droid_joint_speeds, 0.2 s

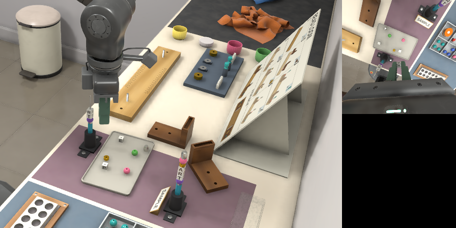R joints 0 36 80 0 64 -25, 578 -65 974, 0 0 -100, 42 -91 1, 11. Torso joints 442. Camera 849 -772 1571, -14 78 -61, 96 26 11

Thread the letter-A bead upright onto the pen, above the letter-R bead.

[-0.12, -0.25, 0.10, 0.03, 0.17, 0.82, 0.93, 0.000]
